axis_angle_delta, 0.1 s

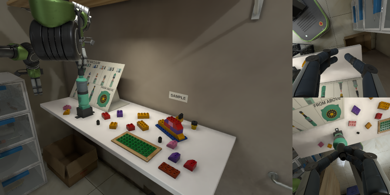R 408 -21 270, -5 -6 -100, -52 -85 8, 11, tips 0 -14 143, 12 15 146, -12 13 146. L 399 276 102, 0 0 -100, 63 77 0, 15, tips 0 17 146, 12 -16 147, -12 -16 147. Base. Camera -256 -548 380, 91 24 -32, 27 -96 3

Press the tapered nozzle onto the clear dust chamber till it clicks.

right position: 0.0 0.0 -0.7; rotation: 0.38 0.88 0.29 0.1; gripper: 0.0; thumb: 0.0 2.4 -1.2; index: 0.0 -2.4 -1.1; middle: 0.0 -2.3 -1.2
left position: 0.0 0.0 0.0; gripper: 1.6; thumb: 0.0 0.1 0.0; index: 0.0 0.0 0.0; middle: 0.0 -0.1 0.0
base: 0.0 0.0 0.0
